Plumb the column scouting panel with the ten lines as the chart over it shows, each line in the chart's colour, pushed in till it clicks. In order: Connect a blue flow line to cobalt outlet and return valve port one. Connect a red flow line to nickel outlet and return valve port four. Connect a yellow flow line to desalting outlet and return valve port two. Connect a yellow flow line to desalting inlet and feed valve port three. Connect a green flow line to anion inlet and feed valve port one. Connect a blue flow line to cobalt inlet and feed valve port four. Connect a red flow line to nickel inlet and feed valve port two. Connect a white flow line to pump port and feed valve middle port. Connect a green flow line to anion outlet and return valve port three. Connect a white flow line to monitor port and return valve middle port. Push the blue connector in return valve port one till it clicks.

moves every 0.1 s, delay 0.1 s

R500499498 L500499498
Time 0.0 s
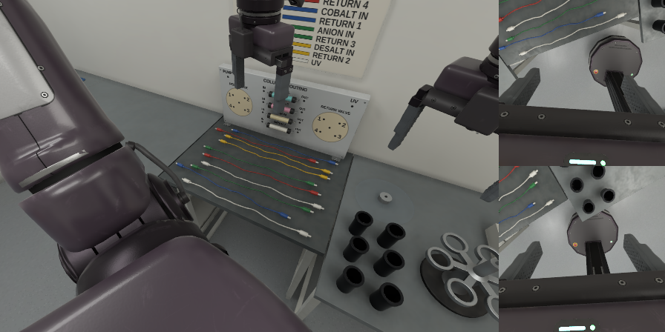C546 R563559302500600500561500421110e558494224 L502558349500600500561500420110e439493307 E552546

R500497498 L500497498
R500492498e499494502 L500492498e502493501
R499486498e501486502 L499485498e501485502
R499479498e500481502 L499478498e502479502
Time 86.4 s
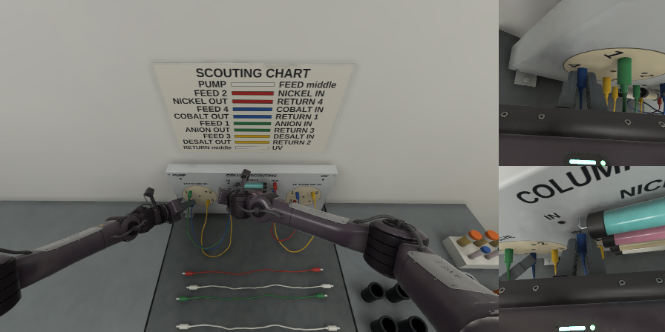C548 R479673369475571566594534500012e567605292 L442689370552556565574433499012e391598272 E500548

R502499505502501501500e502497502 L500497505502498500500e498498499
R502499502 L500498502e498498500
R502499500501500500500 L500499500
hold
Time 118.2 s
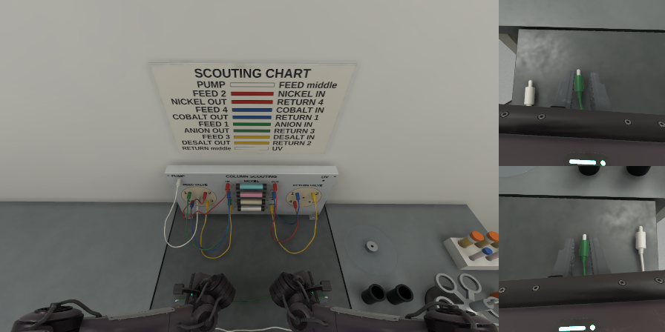C548 R558707290566575507510500401019e586620253 L442707289433574506507499600019e412621255 E500548

R500513498500508500500 L501513498499491500500
R500513499500506500500 L501513498500493500500
R500511499500503500500 L501511498500497500500
R500508499 L500508499
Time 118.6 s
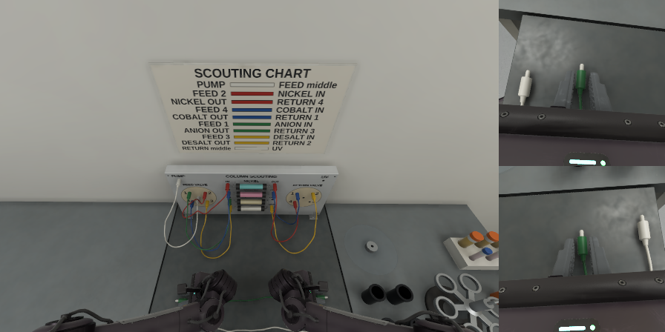C548 R558712290567575501502500400019e581624250 L442712288433574498498500600019e418625252 E500548

R499505498 L500505498
R500502499 L500502499
hold
hold
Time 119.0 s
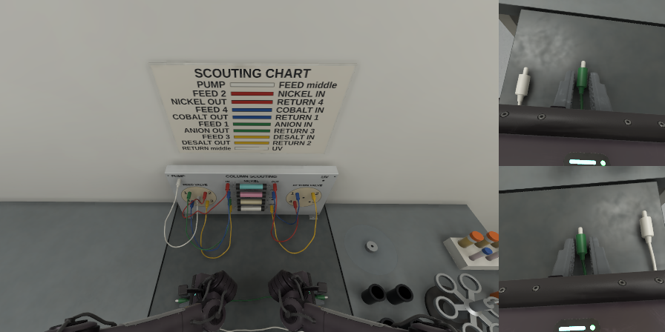C548 R558714290567575501502500400019e580624250 L442714288433574498498500600019e419625251 E500548

R499499499500500500481 L500499499500500500481
hold
hold
hold
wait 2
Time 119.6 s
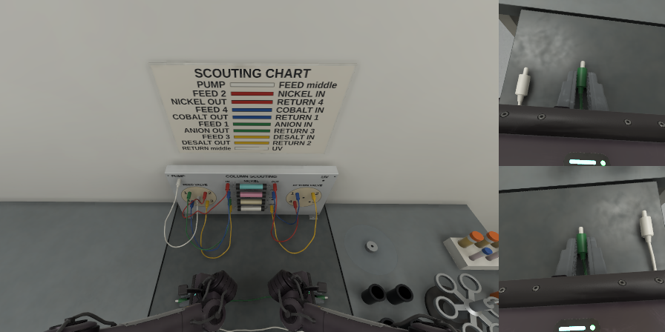C548 R558714290567575501502500400013e580624250 L442714288433574498498500600012e419625251 E500548

hold
hold
R500495500501499500500 L500496500501501499500
R499490501501498501500 L502490501501502499500
R499483503502495502500 L505483504502505498500
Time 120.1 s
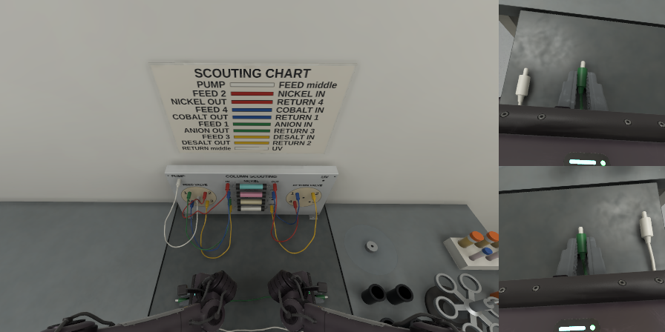C548 R558712290566575503503501400012e582623251 L442712289434575500499500600012e417624252 E500548

R498478507503491503500 L510478508504509496500
R499475513505487504500 L516475515506513494500
R500473519506484505500 L522474521507517492500
R501473524508481505500 L527474526508520491500
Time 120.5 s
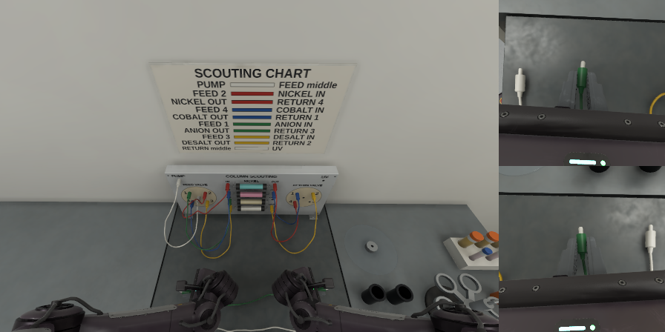C548 R557701296559578520521509403012e593616256 L449702295442580518518490598012e410619259 E500548

R501474526509480506500 L530475529509522490500
R501474526509479507500 L531475530509522489500
R500473526509479507500e530472501 L532475530509522489500
R499473526509479507500e529471497 L532474530510522490500e486487509
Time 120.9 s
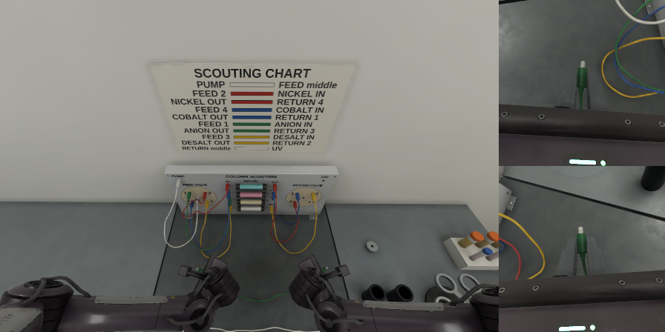C548 R557690308541579547549525416012e606603259 L463690308466583545546473584012e404613265 E500548

R499473526509479506500 L532474529510522490500
R499476527508479506500 L534476529510522489500
R500481528508479506500 L537480529510522489500
R503490528507478506500 L541487530510522489500
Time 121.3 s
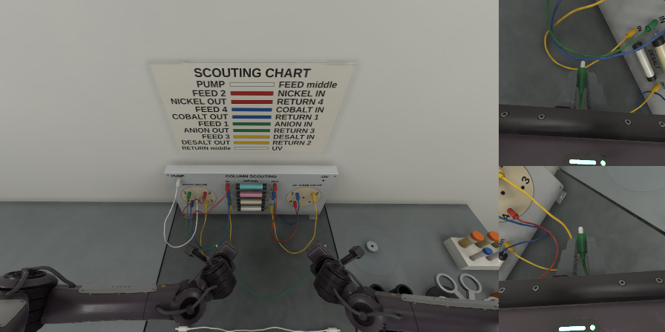C548 R557679320515574565569539439012e617591254 L478680322497577563565453560012e400609267 E500548

R505498530506478506500 L544493531511522489500e504502502
R507504532505478505500 L548498531511521488500e510502510
R508508534505478505500 L549501532511521488500e516503513
R507510533505479505500 L548504531511520489500e521504515
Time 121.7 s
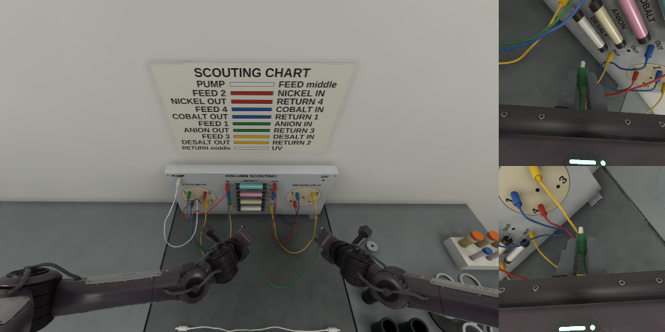C548 R560681335486568572581549469012e621584253 L499679336531563571570434528012e404610270 E500548

R503511531504480504500 L544505530510518490500e526504517
R498511530504483503500 L538508529508515492500e529505517
R495511529503486503500 L530510528506511494500e531505515
R492511524502490502500 L520511524504507497500e528504512
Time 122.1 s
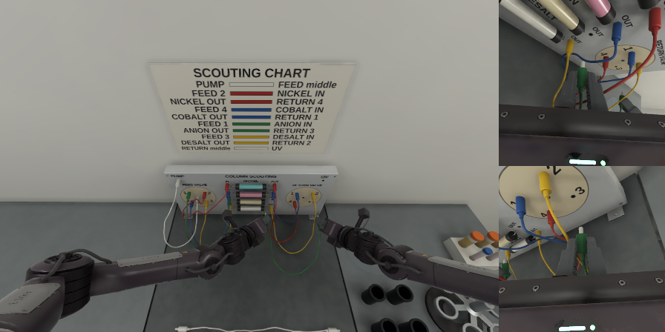C548 R560686348464563569583555494012e617587259 L516682349554549568565424503012e415612276 E500548

R492508520501494501500 L512509520502504499500e524502510
R494504513 L506506514
R497500507 L502501508
R498499502500500500500 L499500502
